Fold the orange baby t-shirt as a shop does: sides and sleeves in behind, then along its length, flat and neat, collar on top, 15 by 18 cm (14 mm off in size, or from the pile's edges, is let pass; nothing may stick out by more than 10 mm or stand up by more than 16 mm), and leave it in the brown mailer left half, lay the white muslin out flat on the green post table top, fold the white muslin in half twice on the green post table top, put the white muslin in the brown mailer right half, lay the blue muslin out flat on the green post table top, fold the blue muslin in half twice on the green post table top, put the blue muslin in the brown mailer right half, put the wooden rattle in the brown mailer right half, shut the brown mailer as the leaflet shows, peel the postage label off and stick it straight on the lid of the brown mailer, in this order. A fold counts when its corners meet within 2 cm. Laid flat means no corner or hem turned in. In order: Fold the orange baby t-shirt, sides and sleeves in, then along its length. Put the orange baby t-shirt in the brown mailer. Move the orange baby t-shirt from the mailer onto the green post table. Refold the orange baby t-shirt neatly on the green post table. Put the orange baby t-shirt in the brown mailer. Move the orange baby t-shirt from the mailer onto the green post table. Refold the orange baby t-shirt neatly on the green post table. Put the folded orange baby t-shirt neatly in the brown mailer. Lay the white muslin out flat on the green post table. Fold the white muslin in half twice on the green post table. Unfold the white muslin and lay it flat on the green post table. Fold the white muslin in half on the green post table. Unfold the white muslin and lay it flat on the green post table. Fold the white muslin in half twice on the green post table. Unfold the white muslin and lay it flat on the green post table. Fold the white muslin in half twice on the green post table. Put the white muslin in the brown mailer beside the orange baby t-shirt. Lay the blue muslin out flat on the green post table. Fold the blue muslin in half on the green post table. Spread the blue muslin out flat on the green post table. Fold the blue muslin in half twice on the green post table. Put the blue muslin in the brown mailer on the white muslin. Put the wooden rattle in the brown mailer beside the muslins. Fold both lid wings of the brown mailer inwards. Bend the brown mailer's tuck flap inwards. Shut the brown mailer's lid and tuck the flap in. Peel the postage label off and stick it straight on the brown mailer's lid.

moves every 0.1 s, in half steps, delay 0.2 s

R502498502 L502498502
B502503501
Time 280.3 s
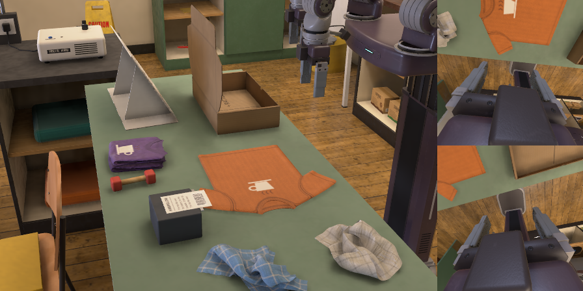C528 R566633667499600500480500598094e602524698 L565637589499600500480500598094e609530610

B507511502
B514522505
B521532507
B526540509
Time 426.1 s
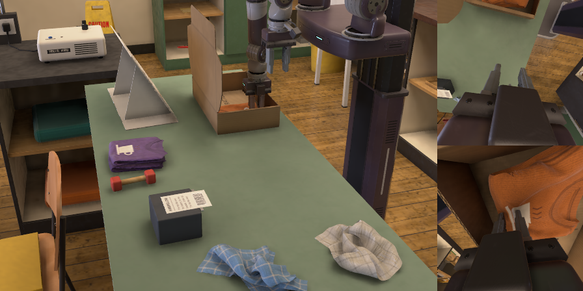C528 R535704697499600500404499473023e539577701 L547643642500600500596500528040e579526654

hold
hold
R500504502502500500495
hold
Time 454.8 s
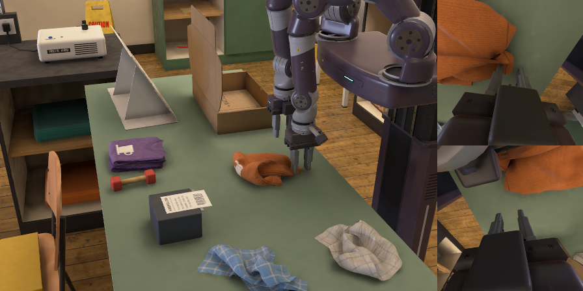C528 R551691625499600500404499473034e547564621 L562705597500600501596500529032e564578596

L500502500
L500502500500500500496
hold
L500500500500500500497
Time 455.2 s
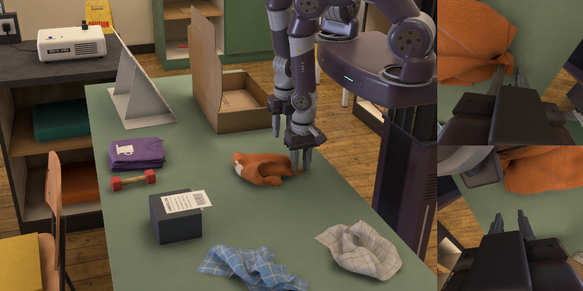C528 R551691625499600500404499473034e547564621 L561705597500600500596500529023e564579596

L500502498
L500502498500500500495
L500500500
L500500500500500500496
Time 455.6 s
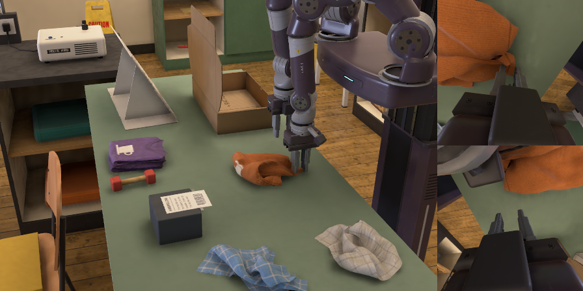C528 R551691625499600500404499473034e547564621 L561706597500600500596500529015e563579596

L498502498
L498502498500500500497
hold
L500502500500500500495
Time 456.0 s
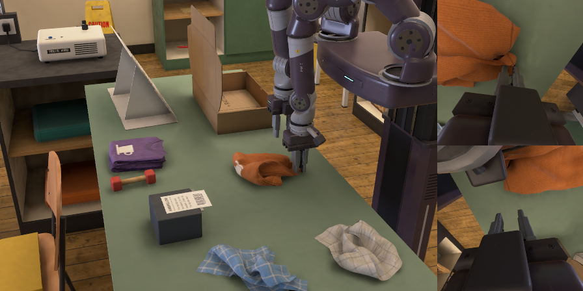C528 R551691625499600500404499473034e547564621 L560706596500600500596500529007e563579595

hold
L500502498
L498502498
R500498500
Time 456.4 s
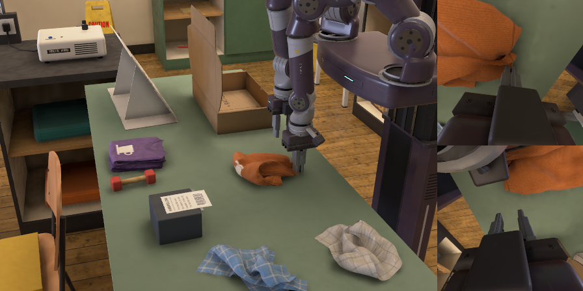C528 R551691625499600500404499473034e547564621 L560706596500600500596500529003e563579595

hold
hold
hold
L502500500
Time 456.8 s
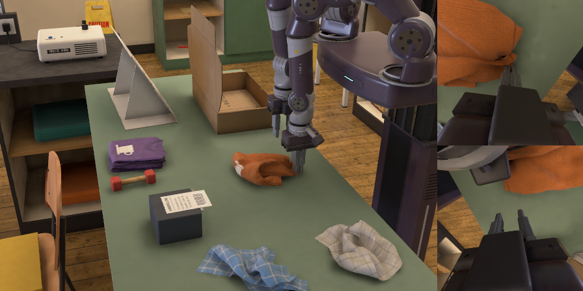C528 R551691625499600500404499473034e547564621 L559705596500600500596500529003e563579595

L502498500
hold
L502498500
L502496500
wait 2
L500498500
hold
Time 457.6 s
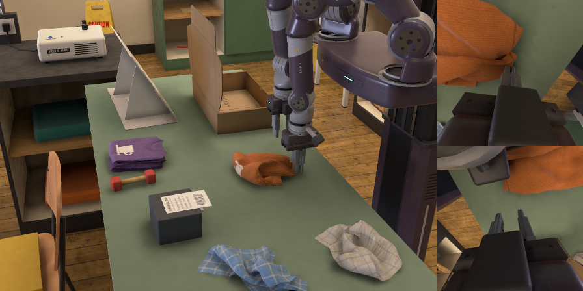C528 R551691625499600500404499473034e547564621 L559705596500600500596500529003e563579595

hold
R503500495 L505496493
R506502489 L508492486
R507504484 L508490478
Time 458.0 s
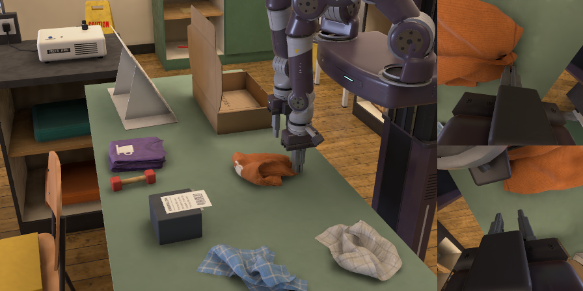C528 R551691625499600500404499473034e547564621 L560705596500600500596500529003e563578594

R506506480 L509488472
R507508474 L512490469
R506508468 L512492469
R509508470 L511494470
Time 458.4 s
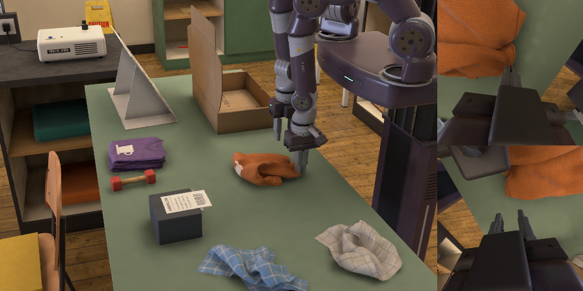C528 R552692620499600500404499473034e550566617 L561703590500600501596500529003e562576589

R509510472 L509496474
R505508475 L508498480
R507504482 L505498485
R501498504500500500500 L503498504
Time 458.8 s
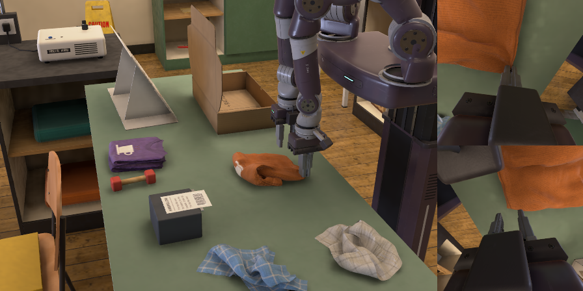C528 R553694614499600501404499474034e553567612 L563702584500600500596500529003e562575584

hold
hold
R502500500
hold
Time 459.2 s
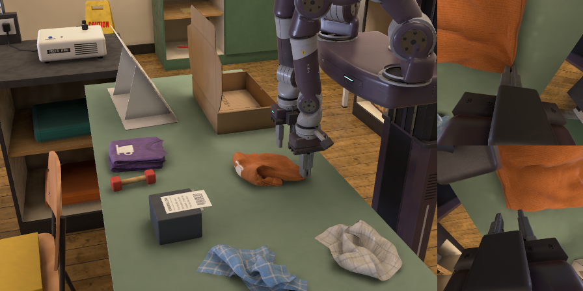C528 R553694615499600501404499474034e552567613 L563702584500600500596500529003e562575585

L500500500502500502500
L500500500507500503500
L502498500511500506500
R502500502 L502498500516500511500
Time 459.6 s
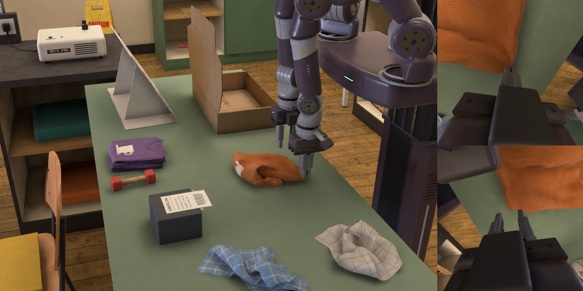C528 R553694615499600501404499474034e552567613 L563702584499600502596500529003e562576583

L502498500519500513500
R502502500 L502498500523500514500
R502504498 L502496500523500512500
R502512491 L502496500516500511500
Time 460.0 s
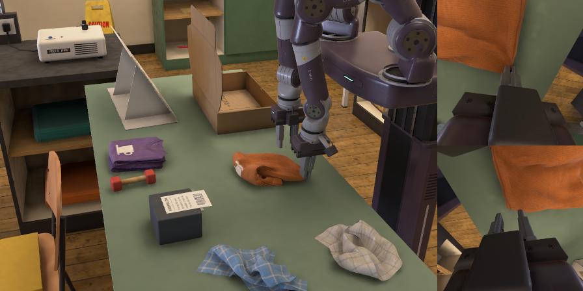C528 R553695615499600501404499474034e552568612 L563702584490598517596505529003e560577575

R504522487 L502498500510500508500
R504532487 L502498502505500503500
R504534491
R503528495
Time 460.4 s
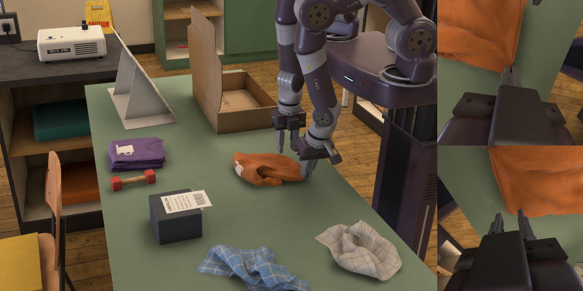C528 R554700612499600501404499474034e553573610 L563701583485596525595507530003e560579568

R502520500
hold
hold
hold
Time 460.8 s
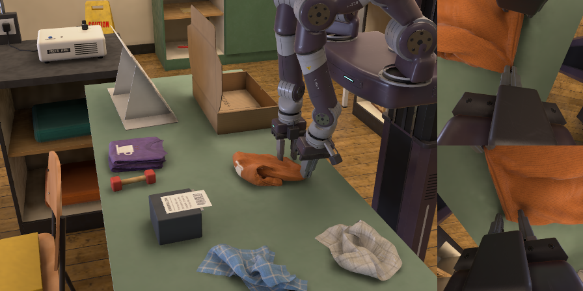C528 R554705611499600501404499474034e552578608 L563701583485596525595507530003e560579568

hold
R500500500
hold
R502502502
R502502502
R500502502
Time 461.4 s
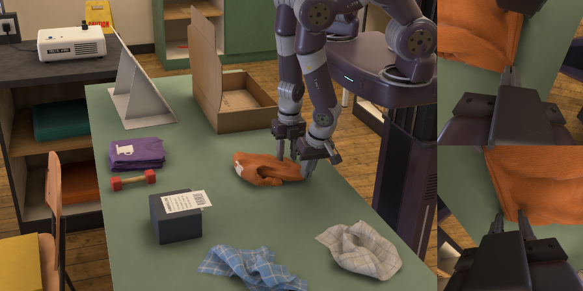C528 R554705611499600501404499474034e552578608 L563701583485596525595507530003e560579568

R500502502
R502504502
hold
R500502500500500500494
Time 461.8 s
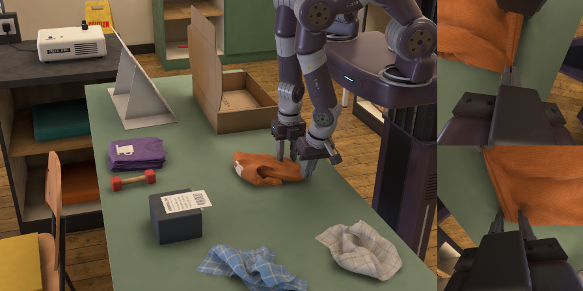C528 R554705611499600501404499474034e552579608 L563701583485596525595507530003e560579568

hold
R500500502500500500496
R500500502
R498502500500500500496
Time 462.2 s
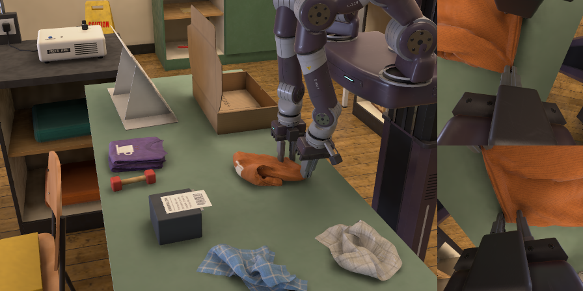C528 R554706611499600500404499474023e552579608 L563701583485596525595507530003e560579568

hold
R498500500500500500497
R498502500
R498502500500500500496
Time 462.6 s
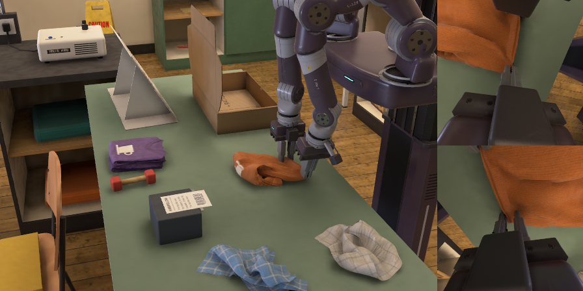C528 R553706611498600500404498473016e552579608 L563701583485596525595507530003e560579568

hold
R500502500500502500497
R498502500
R498502500500500500495
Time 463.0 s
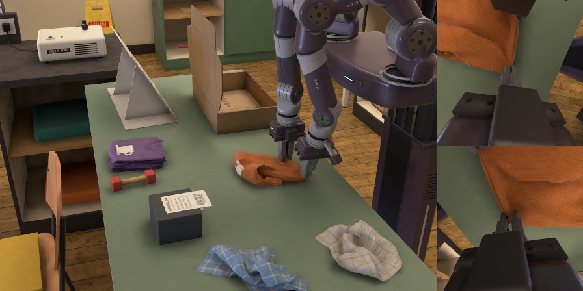C528 R552706611498600500404498473008e551579608 L563701583485596525595507530003e560579568

R498502500
R498502500
R498502500
R498500500
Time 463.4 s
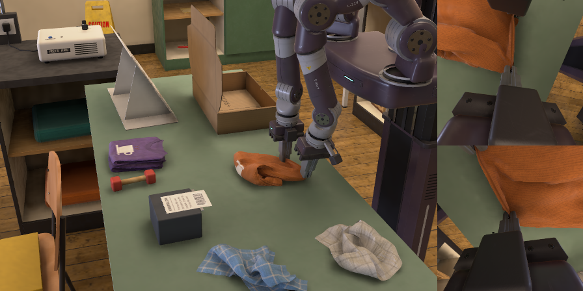C528 R552706611498600500404498474003e551579609 L563701583485596525595507530003e560579568

hold
hold
hold
hold
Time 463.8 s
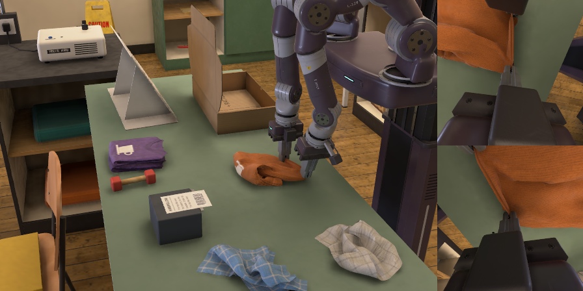C528 R552706611498600500404499474003e551579609 L563701583485596525595507530003e560579568

R500498500
hold
R500498500
R502496502
R502496502
hold
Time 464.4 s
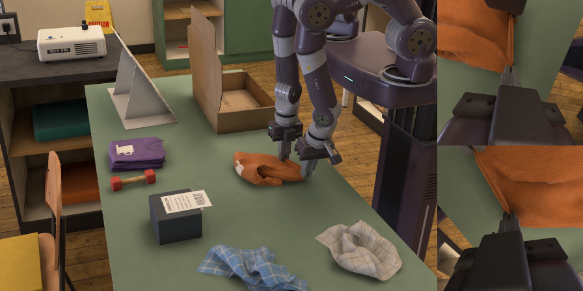C528 R551705611498600500404499474003e551578609 L563701583485596525595507530003e560579568

hold
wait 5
R498488502499498496500 L498494500496498503500
R498478500495498493500 L494486499491496506500
R498470500489496498500 L492480500485494509500
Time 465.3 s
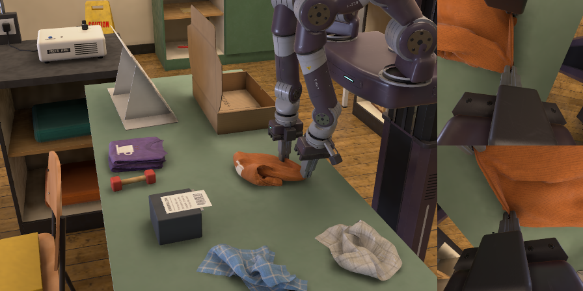C528 R551704611500600500404499473003e550577610 L563701583484596524595508530003e561578569

R496464501487496505500 L491476498482492512500
R498462500485496507500 L491474498484494511500
R498464498485496507500 L489474498486494511500
R495464497489498508500 L487472498485496509500
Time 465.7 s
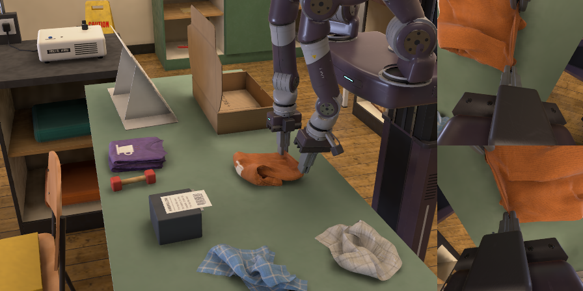C528 R550697611498600490405495470003e550570614 L561696583476596512592519533003e565573577

R490454500493500507500 L483462497489498506500
R484444501495502505500 L477450496494502503500
R477438498497504505500 L469440496
R471434495497506505500 L464434495498504500500
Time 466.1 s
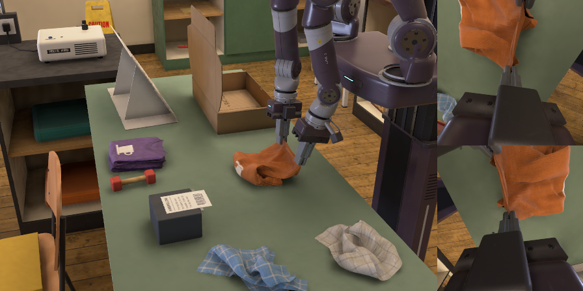C528 R548687610493598483405488471003e551561619 L556687582471596505591526533003e569564580

R465432496497506505500 L460432493e536434485
R462432495497504505500e527442546 L458430494498504500500
R464432495497504507500 L460428493496504501500
R467430496499504506500 L462428495
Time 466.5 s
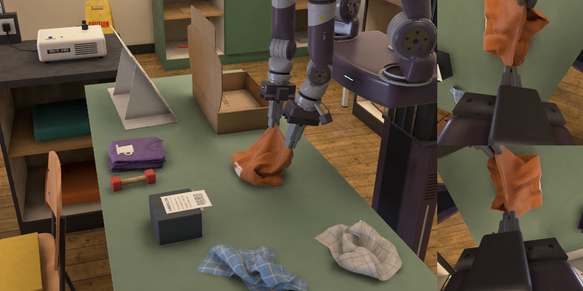C528 R540672609489598481405484474003e555547628 L548672581471596505592526530003e576549577

R464430493501502504500 L460430495498502498500
R464436493e531464535 L462436493497500496500e511456494
R466442494502500502500 L464442493
R469446496504500499500 L471448495500500498500
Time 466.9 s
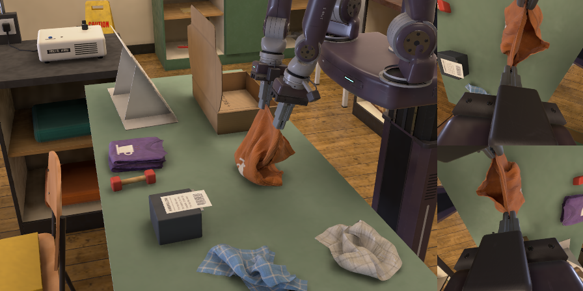C528 R533657608484597480405480476003e559535633 L539657579472596503592526528003e583538575

R470450493e521476525 L470450493e507470495
R470440491502500502500e547484542 L470444493
R471414497505502503500 L477432496500500500500
R468382512511502506500 L481424497498500498500
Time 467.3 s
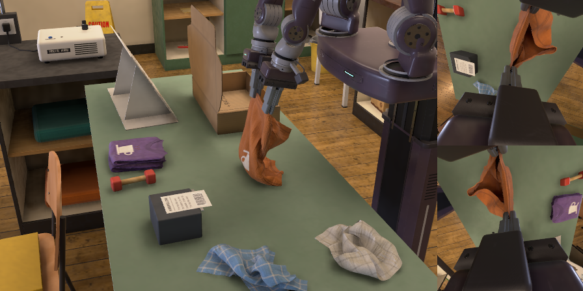C528 R527650605485597479405480476003e558530634 L532646578473596503593525528003e585532574

R462376524516504509500e567450554 L483426497498500500500
R463396519514506512500 L483430497499500504500
R483424505512504510500e559492532 L486430499e542480496
R491434494510502510500e559502530 L489432498501500504500e544488498
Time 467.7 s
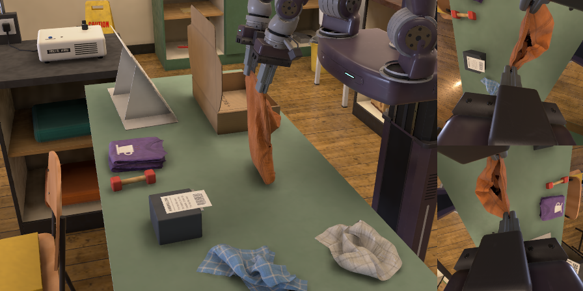C528 R522629607482596478406477476003e568519643 L528629577472596502592526528003e592524573

R495430495510504512500e566510534 L495442497501500504500e538490497
R493416493511504514500e575506539 L496452499499500504500
R489406496509504517500e579504542 L496466501
R489404496e580504544
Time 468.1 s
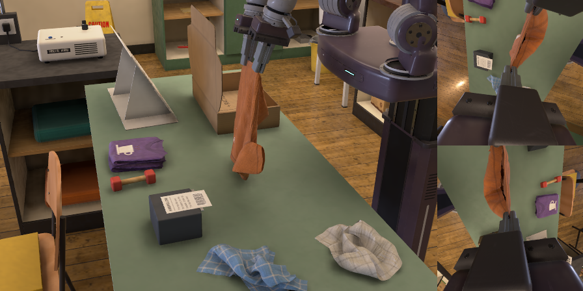C528 R521626606481596478406476476003e569518644 L526616577470595502592529528003e600522573

R496436499514504512500e558514528 L502494502
Re548520519
Re551518521
R502498500500500500500
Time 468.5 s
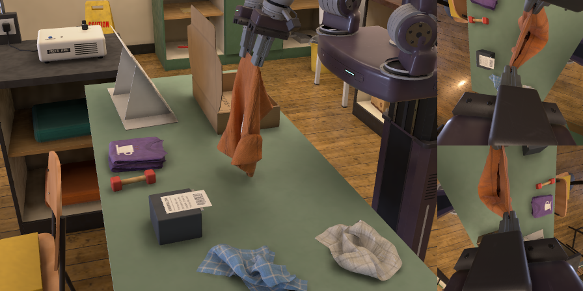C528 R520620607479595476407473476003e572516647 L526614577469595502592529528003e601521572

hold
R502498502
hold
hold
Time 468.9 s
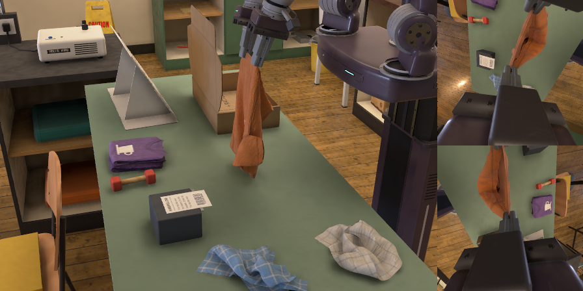C528 R520620606479595476407473476003e572516647 L526614577469595502592529528003e600521572

hold
hold
hold
hold
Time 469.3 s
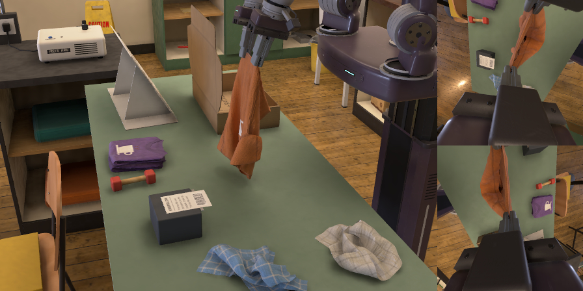C528 R520620606479595476407473476003e572516647 L526614577469595502592529528003e600521572

hold
hold
hold
hold
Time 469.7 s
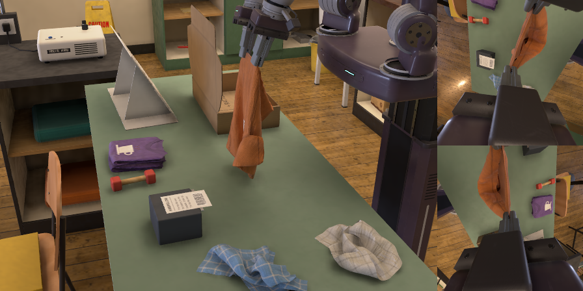C528 R520620606479595476407473476003e572516647 L526614577469595502592529528003e600521572

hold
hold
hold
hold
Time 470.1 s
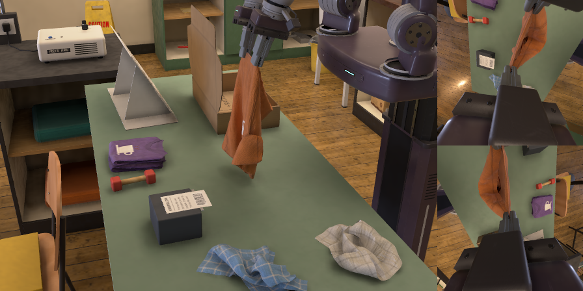C528 R520620606479595476407473476003e572516647 L526614577469595502592529528003e600521572

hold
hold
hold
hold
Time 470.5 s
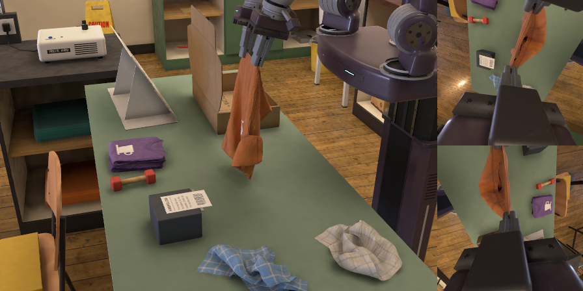C528 R520620606479595476407473476003e572516647 L526614577469595502592529528003e600521572

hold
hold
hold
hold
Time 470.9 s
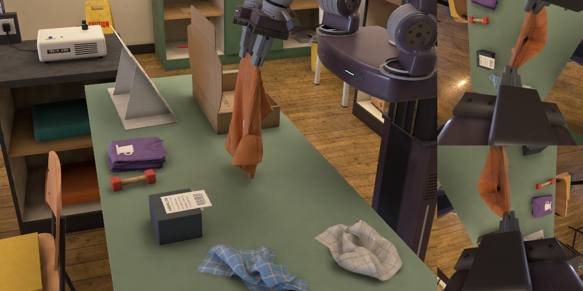C528 R520620606479595476407473476003e572516647 L526614577469595502592529528003e600521572

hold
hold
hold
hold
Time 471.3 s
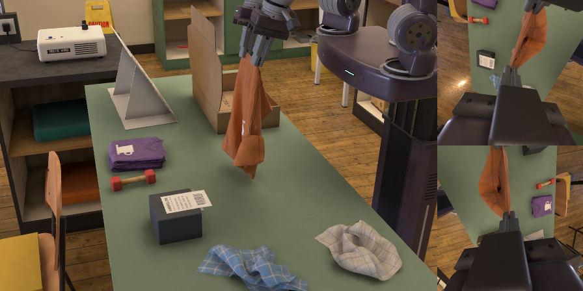C528 R520620606479595476407473476003e572516647 L526614577469595502592529528003e600521572

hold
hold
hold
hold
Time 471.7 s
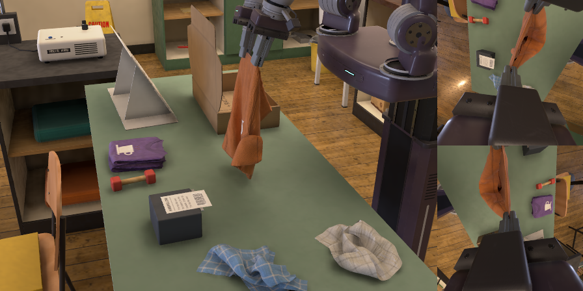C528 R520620606479595476407473476003e572516647 L526614577469595502592529528003e600521572

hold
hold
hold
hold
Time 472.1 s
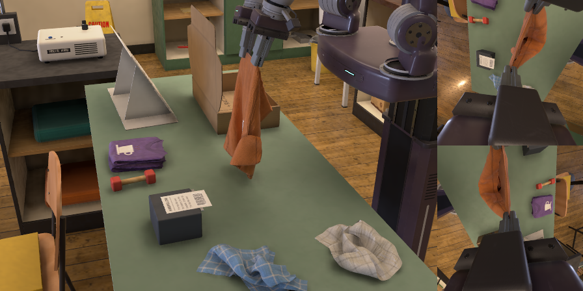C528 R520620606479595476407473476003e572516647 L526614577469595502592529528003e600521572

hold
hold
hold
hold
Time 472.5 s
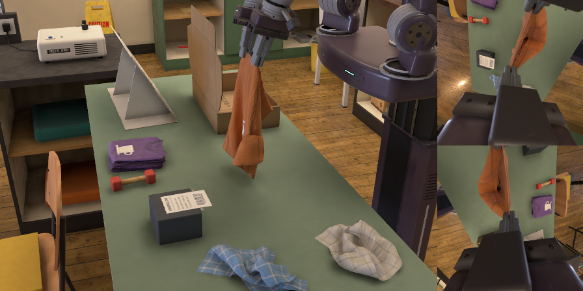C528 R520620606479595476407473476003e572516647 L526614577469595502592529528003e600521572

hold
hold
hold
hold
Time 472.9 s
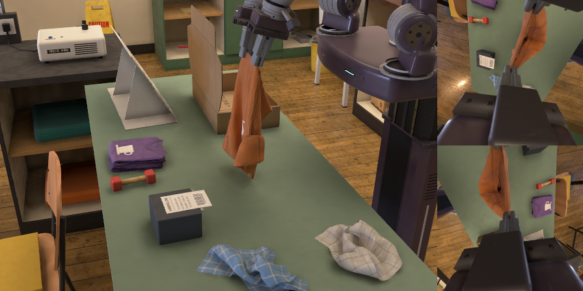C528 R520620606479595476407473476003e572516647 L526614577469595502592529528003e600521572

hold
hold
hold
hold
